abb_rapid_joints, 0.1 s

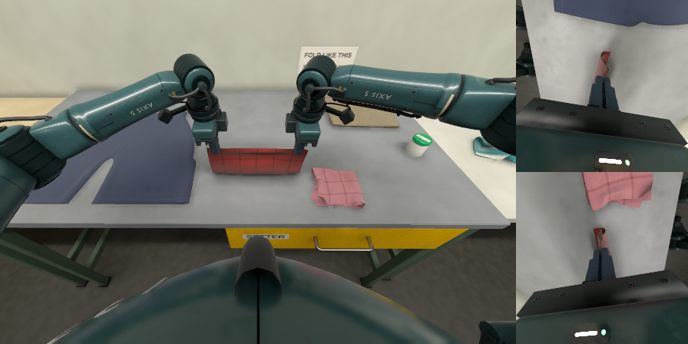R joints 92 29 -94 91 -97 83 -28, 523 -111 965, 15 0 -99, -99 0 -15, 3. L joints 76 29 -72 91 -109 96 -32, 524 117 967, 15 -2 -99, 99 1 15, 2. Torso joints 406. Base. Head 0 48. Camera 108 0 1332, 67 0 -74, 0 -100 0
T_ROB_R: MoveAbsJ [91.5,29.3,-94.0,90.6,-96.5,82.7,-27.8], vmax, fine, tool0;
T_ROB_R: g_MoveTo 2.5;
T_ROB_L: MoveAbsJ [76.2,29.1,-72.3,90.7,-108.8,95.6,-32.0], vmax, fine, tool0;
T_ROB_L: g_MoveTo 2.4;
Set_torso [406.4];
Set_base [0.0,0.0,0.0];
Set_head [0.0,48.1];

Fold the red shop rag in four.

T_ROB_R: MoveAbsJ [91.0,32.5,-95.4,99.9,-102.5,80.3,-20.8], vmax, fine, tool0;
T_ROB_R: g_MoveTo 5.4;
T_ROB_L: MoveAbsJ [74.2,32.5,-73.2,100.0,-113.1,93.6,-26.6], vmax, fine, tool0;
T_ROB_L: g_MoveTo 4.4;
Set_base [0.1,-0.2,0.0];
